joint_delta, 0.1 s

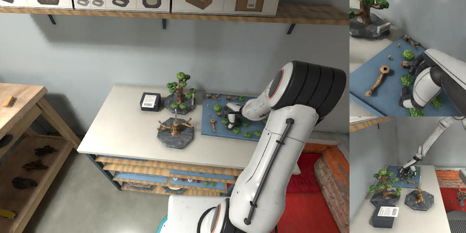R joints 23 33 112 78 22 -104, 647 -143 17, 0 13 -99, 100 -1 0, 30, tips 23 30 157, 23 102 158, 9 62 105, -14 57 94, -31 55 84. Torso joints 573. Base. Camera 20 158 786, 65 2 -76, 3 -100 0

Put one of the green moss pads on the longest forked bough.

R500514499552498447501t500500500i500501500m500500500r500500500l500500500 B500500500
